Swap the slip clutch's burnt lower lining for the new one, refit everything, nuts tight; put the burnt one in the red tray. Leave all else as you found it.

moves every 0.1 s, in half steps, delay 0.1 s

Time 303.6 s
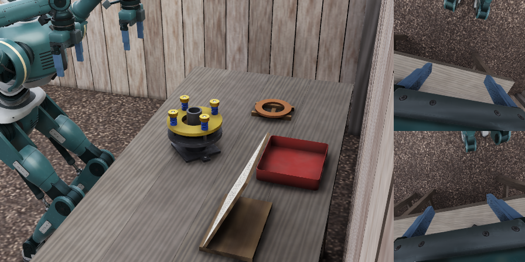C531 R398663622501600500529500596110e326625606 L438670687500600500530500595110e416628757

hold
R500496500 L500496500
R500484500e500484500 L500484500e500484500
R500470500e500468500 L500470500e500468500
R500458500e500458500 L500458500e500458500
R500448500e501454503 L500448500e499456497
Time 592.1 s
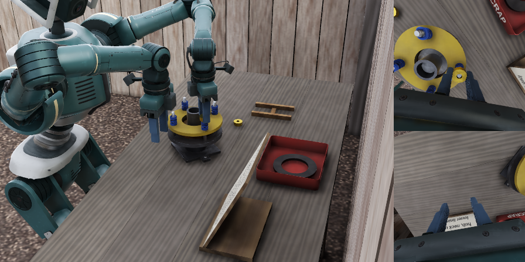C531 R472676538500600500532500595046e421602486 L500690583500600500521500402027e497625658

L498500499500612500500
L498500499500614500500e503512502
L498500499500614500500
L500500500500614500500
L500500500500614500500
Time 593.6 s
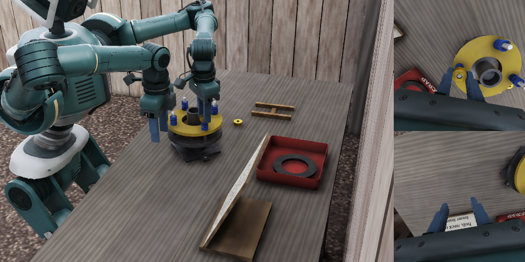C531 R472676538500600500532500595046e421602486 L500691583500600500465500594027e499636659

L500500500500542500500
hold
hold
hold
L500500500498520499500
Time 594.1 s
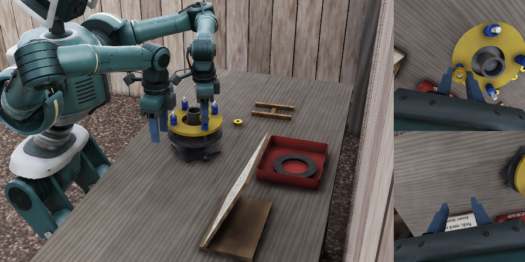C531 R472676538500600500532500595046e421602486 L500691583499600500494500600027e500637659

L500500500498534499500
L500500500500526500500
L500500500500512500500
hold
hold
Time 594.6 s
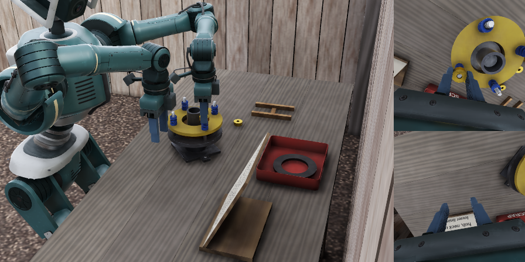C531 R472676538500600500532500595046e421602486 L500691583500600500508500600027e500638659

L500500500500504500519
hold
hold
hold
hold
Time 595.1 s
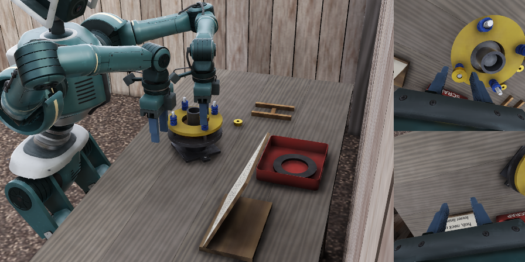C531 R472676538500600500532500595046e421602486 L500691583500600500510500600046e500638659

hold
L500486500500496500500
L498462503500490500500
L497452527500468500500e490470527
L493462565500436500500e480474563
L491478594500414500500e470486593
